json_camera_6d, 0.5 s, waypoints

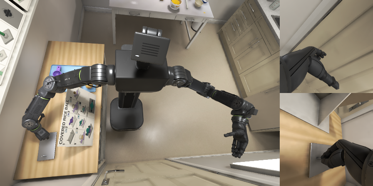R -685 310 965, -46 46 76, 75 66 5, 0, tips 13 33 104, 20 41 105, 5 45 105, -8 34 52, -17 33 47. L 401 228 576, -84 46 -30, -49 -87 6, 81, tips 13 10 103, 18 -89 104, 3 -89 105, -11 -90 102, -24 -88 86. Base. Camera 1161, 15 -37 -92
{"right": {"position": [-0.685, 0.310, 0.965], "rotation": [0.481, -0.591, 0.648, 0.749, 0.661, 0.047], "gripper": 0.000, "thumb": [0.013, 0.033, 0.104], "index": [0.020, 0.041, 0.105], "middle": [0.005, 0.045, 0.105], "ring": [-0.008, 0.034, 0.052], "little": [-0.017, 0.033, 0.047]}, "left": {"position": [0.401, 0.228, 0.576], "rotation": [0.232, -0.195, -0.953, -0.492, -0.869, 0.058], "gripper": 0.081, "thumb": [0.013, 0.010, 0.103], "index": [0.018, -0.089, 0.104], "middle": [0.003, -0.089, 0.105], "ring": [-0.011, -0.090, 0.102], "little": [-0.024, -0.088, 0.086]}, "base": [0.000, 0.000, 0.000]}

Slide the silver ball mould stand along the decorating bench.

{"right": {"position": [-0.686, 0.312, 0.965], "rotation": [0.480, -0.590, 0.649, 0.749, 0.661, 0.047], "gripper": 0.000, "thumb": [0.016, 0.058, 0.092], "index": [0.016, 0.029, 0.099], "middle": [0.004, 0.033, 0.099], "ring": [-0.008, 0.033, 0.049], "little": [-0.018, 0.033, 0.044]}, "left": {"position": [0.400, 0.230, 0.575], "rotation": [0.232, -0.196, -0.953, -0.492, -0.869, 0.059], "gripper": 0.081, "thumb": [0.013, 0.010, 0.103], "index": [0.018, -0.089, 0.104], "middle": [0.003, -0.089, 0.105], "ring": [-0.011, -0.090, 0.102], "little": [-0.024, -0.088, 0.086]}, "base": [-0.006, 0.000, 0.000]}
